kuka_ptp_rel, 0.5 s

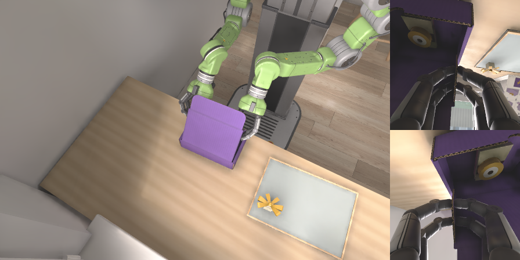R joints -7 -32 27 117 149 82 82, 477 -176 135, 69 -3 -73, 12 99 7, 0, tips 19 -10 130, 18 5 131, -18 6 130, -18 -9 130. L joints -42 -37 50 95 -5 -89 -13, 462 23 148, 72 3 -70, -13 99 -9, 0, tips 18 9 146, 18 -5 146, -18 -6 147, -18 7 146. Torso joints 724. Base. Camera 878 127 1055, -35 -26 -90, -48 87 -6

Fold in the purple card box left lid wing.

R: PTP_REL {A1 -0.88, A2 -4.74, A3 -10.10, A4 1.58, A5 5.06, A6 -30.64, A7 13.31}
R: GRIP(0.4)
L: PTP_REL {A1 -5.95, A2 -2.50, A3 -7.99, A4 1.16, A5 -19.09, A6 13.21, A7 8.05}
L: GRIP(0.2)
L: SET_index({index_x 0.0, index_y -0.9, index_z 0.9})
